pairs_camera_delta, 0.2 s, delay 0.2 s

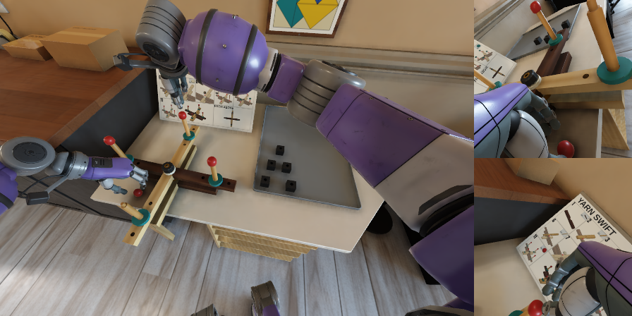R -171 -164 491, 0 61 79, -32 -75 58, 6, tips 15 37 124, 24 58 125, 6 57 125, -10 40 66. L -315 89 504, 0 61 79, -89 36 -27, 36, tips 15 -21 124, 23 -72 125, 6 -72 125, -10 -40 66. Base. Head -18 53. Camera 499, 0 -61 -79

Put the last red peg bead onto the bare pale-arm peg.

R: position x=+0 y=+0 z=+0 grip=+1 thumb thumb_x=+0 thumb_y=+0 thumb_z=+0 middle middle_x=+0 middle_y=+0 middle_z=+1 ring ring_x=+0 ring_y=+0 ring_z=+0 | L: position x=+0 y=+15 z=+20 rotation rx=+0.2 ry=+0.1 rz=+0.1 grip=-5 thumb thumb_x=+0 thumb_y=-2 thumb_z=+0 index index_x=+0 index_y=+1 index_z=+0 middle middle_x=+0 middle_y=+2 middle_z=+0 ring ring_x=+0 ring_y=+0 ring_z=+0 | base forward=+0 left=+0 turn_left=+0.0
